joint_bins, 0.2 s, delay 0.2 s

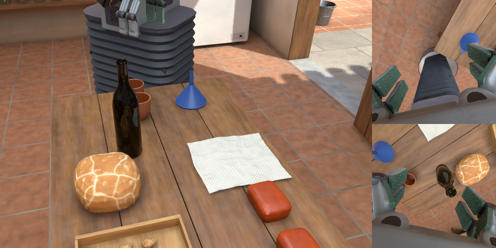R joints 142 -12 110 93 -141 -85 -66, 428 -581 376, 0 0 -100, -6 -100 0, 97. L joints 123 8 -94 77 -58 98 -110, 500 -89 378, 0 0 -100, 0 -100 0, 112. Torso joints 254. Camera 962 -1334 703, -39 73 -56, 88 48 1

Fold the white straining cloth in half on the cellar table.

113 133 132 121 138 135 151 177 128 128 128 128 128 128 128 255 127
